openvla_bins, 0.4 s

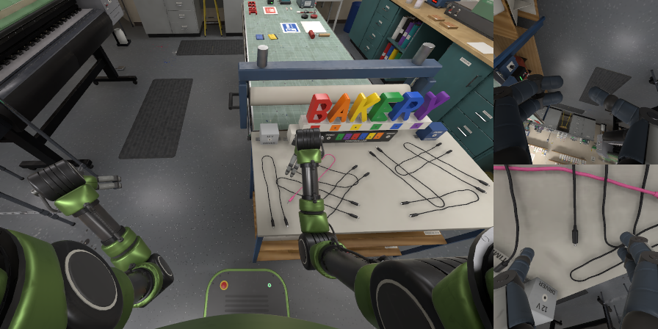R 217 -12 839, -8 54 84, -46 73 -51, 120, tips 0 -69 146, 12 68 147, -12 68 147. L -482 73 663, 11 10 99, -98 20 9, 31, tips 0 25 130, 12 -24 131, -12 -24 131. Base. Head 0 55. Camera 750, 0 -57 -82

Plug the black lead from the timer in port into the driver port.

128 132 135 126 135 123 171 128 137 128 128 118 128 128 118 128 128 128 128 128 128 128 64 128 128 128 128 128 128 128 128 128 128 128 128 128 128
